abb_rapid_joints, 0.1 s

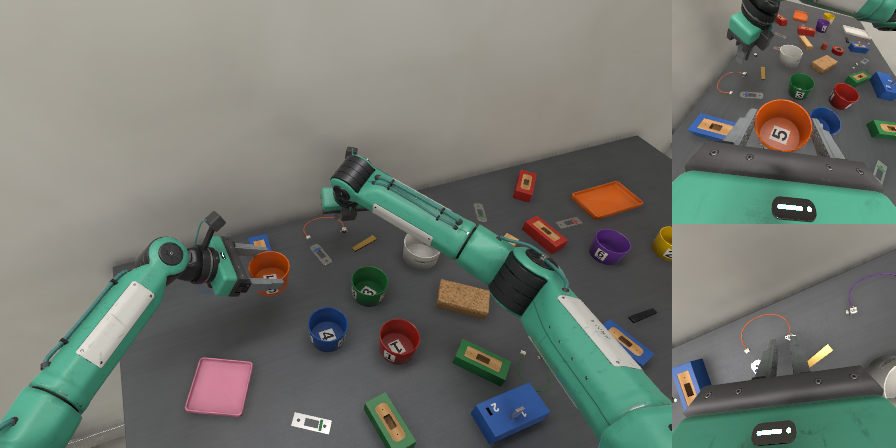R joints 73 22 -64 57 47 -80 48, 854 -240 75, 41 -13 -90, -30 -95 0, 19. L joints 78 26 -82 70 131 -53 114, 720 -8 142, 0 -86 -51, -100 0 0, 77. Torso joints 624. Camera 165 141 853, 61 -33 -72, -44 -90 4
T_ROB_R: MoveAbsJ [73.0,21.6,-63.9,56.6,47.0,-79.5,48.1], vmax, fine, tool0;
T_ROB_R: g_MoveTo 19.0;
T_ROB_L: MoveAbsJ [78.5,26.4,-82.4,70.1,131.3,-52.9,113.8], vmax, fine, tool0;
T_ROB_L: g_MoveTo 77.4;
Set_torso [623.9];

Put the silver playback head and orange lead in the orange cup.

T_ROB_R: MoveAbsJ [71.5,20.5,-65.2,53.4,44.5,-76.1,50.3], vmax, fine, tool0;
T_ROB_L: g_MoveTo 66.3;
